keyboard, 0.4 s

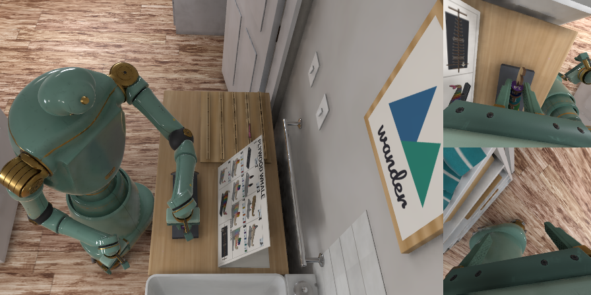R -349 1591 431, 0 100 0, -52 0 -86, 110. L -66 1298 475, 1 100 1, -100 1 -5, 24. Base. Camera 2200, 4 85 53, 100 -5 0

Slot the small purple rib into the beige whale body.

L> f6 w1 x8
